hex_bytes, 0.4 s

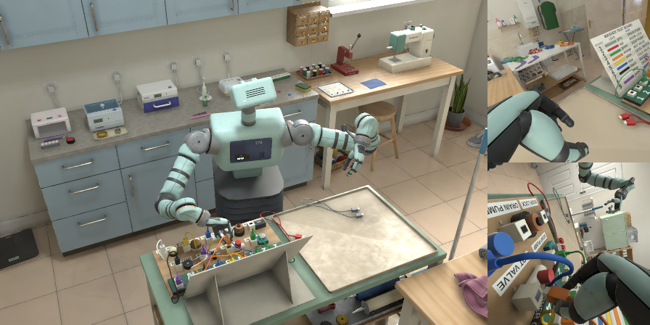R -90 1237 1354, 35 86 -36, 91 -23 34, 6, tips 13 26 104, 13 52 105, 5 38 53. L 381 1077 1566, -50 86 -8, -16 0 99, 16, tips 13 -19 105, 12 -59 105, 5 -36 62. Base. Camera 1320, -1 55 84, 100 2 0

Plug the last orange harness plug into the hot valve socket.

82C7E884E7B7724748FFF7FC7EF8047FC820808800800800800800800800800800CD2800800800800800800800800800800800800
